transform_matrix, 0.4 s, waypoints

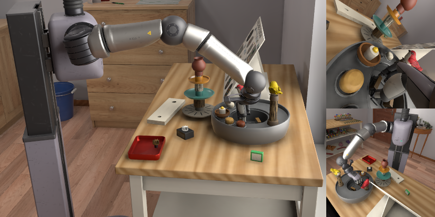R 572 -199 33, 0 0 -100, 10 100 0, 21, tips 12 16 104, 13 63 105, 5 37 62, -8 34 55. Base. Camera 111 -1516 672, 13 91 -39, 99 -16 -5
matrix: -0.995 0.095 -0.001 0.572 0.095 0.995 0.002 -0.199 0.001 0.002 -1.000 0.033; gripper: 0.021; thumb: 0.012 0.016 0.104; index: 0.013 0.063 0.105; middle: 0.005 0.037 0.062; ring: -0.008 0.034 0.055
base: 0.000 0.000 0.000

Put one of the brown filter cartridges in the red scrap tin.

gripper: 0.004; thumb: 0.014 0.032 0.101; index: 0.015 0.047 0.102; middle: 0.005 0.037 0.058; ring: -0.008 0.034 0.052
